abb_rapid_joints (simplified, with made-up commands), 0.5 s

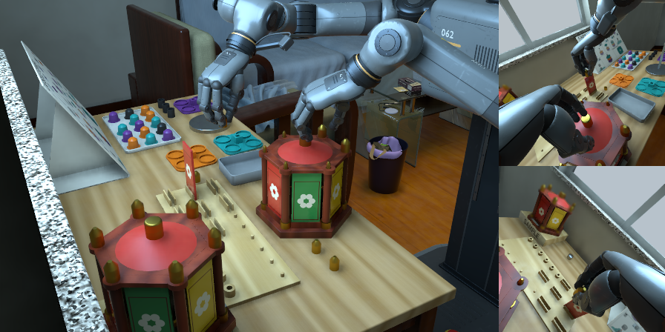R joints 70 56 -45 80 -112 69 -159, 686 -136 204, 8 2 -100, 97 24 8, 7, tips 17 35 123, 24 58 126, 6 59 124, -13 51 121. L joints 57 51 -37 118 72 -75 49, 555 17 213, -15 -30 -94, -89 45 0, 36, tips 16 -21 124, 26 -74 125, 6 -73 125, -15 -73 121. Torso joints 497. Base. Camera 1120 754 627, -42 -77 -48, -87 50 -3
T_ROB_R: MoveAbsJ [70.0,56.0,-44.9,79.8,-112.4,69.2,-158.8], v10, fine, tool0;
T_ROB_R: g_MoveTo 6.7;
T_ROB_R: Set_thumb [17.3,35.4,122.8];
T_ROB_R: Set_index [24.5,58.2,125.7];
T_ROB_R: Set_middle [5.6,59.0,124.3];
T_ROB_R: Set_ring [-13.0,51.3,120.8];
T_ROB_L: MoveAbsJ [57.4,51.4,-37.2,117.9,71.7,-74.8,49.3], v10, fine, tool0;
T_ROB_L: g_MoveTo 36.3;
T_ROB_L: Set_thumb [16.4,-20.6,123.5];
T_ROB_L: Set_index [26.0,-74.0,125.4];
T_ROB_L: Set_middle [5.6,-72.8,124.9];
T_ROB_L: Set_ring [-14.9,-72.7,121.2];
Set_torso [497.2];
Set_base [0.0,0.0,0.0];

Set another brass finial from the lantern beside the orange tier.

T_ROB_R: MoveAbsJ [69.7,57.5,-45.4,65.3,-113.6,65.5,-162.1], v300, fine, tool0;
T_ROB_R: g_MoveTo 0.0;
T_ROB_R: Set_thumb [22.7,66.2,108.8];
T_ROB_R: Set_index [22.5,35.2,115.6];
T_ROB_R: Set_middle [5.6,48.0,119.3];
T_ROB_R: Set_ring [-13.5,52.0,120.8];
T_ROB_L: MoveAbsJ [60.0,55.5,-43.0,129.6,59.3,-81.6,53.3], v100, fine, tool0;
T_ROB_L: g_MoveTo 35.6;
T_ROB_L: Set_thumb [16.5,-20.6,123.5];
T_ROB_L: Set_index [25.9,-72.6,125.0];
T_ROB_L: Set_middle [5.6,-72.7,124.8];
T_ROB_L: Set_ring [-14.6,-72.5,121.2];
